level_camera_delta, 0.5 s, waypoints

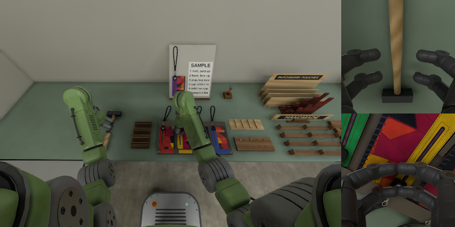R 65 696 375, 4 100 -5, -83 0 -56, 0, tips 18 -8 130, 18 6 130, -18 5 128, -18 -7 128. L -360 645 355, -1 100 -1, -100 -1 4, 45, tips 18 31 131, 18 -31 131, -18 -30 130, -18 31 130. Base. Head 0 54. Camera 1536, 0 81 58, 100 0 0

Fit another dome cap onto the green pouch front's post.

R500476500498500499519t500490501i500512501m500513503r500489503 L500499500500500500501t500500500i500499500m500499500r500501500 B500500500
